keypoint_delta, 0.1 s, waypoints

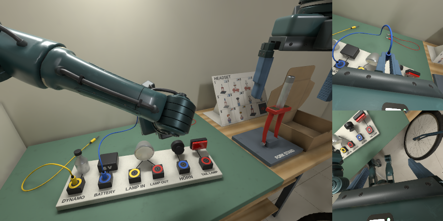R 233 89 254, 0 100 1, 100 0 -10, 110. L -35 240 391, -25 56 79, 93 -8 35, 12. Base. Head 6 27. Camera 461, 0 45 89, 100 0 0

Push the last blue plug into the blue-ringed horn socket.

R500500501500500498500500498 L541576477534483510553479529 B500500500
